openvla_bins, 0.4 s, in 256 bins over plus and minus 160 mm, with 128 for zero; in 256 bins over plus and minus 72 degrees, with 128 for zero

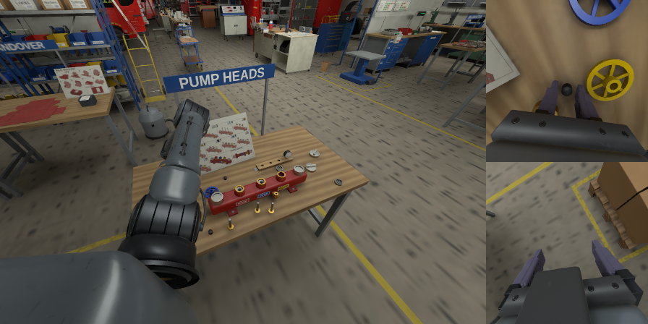R 204 749 307, 47 62 63, 7 68 -73, 94. L -316 141 979, 0 73 69, -12 68 -72, 34. Base. Head 86 43. Camera 1610, 0 -73 -68

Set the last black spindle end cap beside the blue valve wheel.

128 128 128 128 128 128 255 132 116 118 128 128 128 91 128 128 128 128 128
